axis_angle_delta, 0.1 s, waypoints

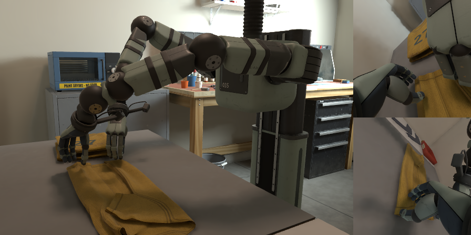R 517 -44 38, 0 1 -100, 50 87 1, 34, tips 13 16 104, 18 62 105, 3 63 105, -10 63 102. L 640 -40 41, 0 -1 -100, -41 91 -1, 34, tips 13 -16 104, 18 -63 105, 3 -63 105, -10 -63 103. Base. Camera 795 773 310, -49 -85 -19, -87 50 1

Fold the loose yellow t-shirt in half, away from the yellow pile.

right position: 0.1 0.4 -0.9; rotation: 0.32 -0.38 -0.87 1.0; gripper: 3.4; thumb: 0.0 0.0 0.0; index: 0.0 0.0 0.0; middle: 0.0 0.0 0.0; ring: 0.0 0.0 0.0
left position: -0.2 -0.1 -1.3; rotation: 0.06 0.14 -0.99 0.5; thumb: 0.0 0.0 0.0; index: 0.0 0.1 0.0; middle: 0.0 0.0 0.0; ring: 0.0 0.0 0.0
base: 0.0 0.0 0.0
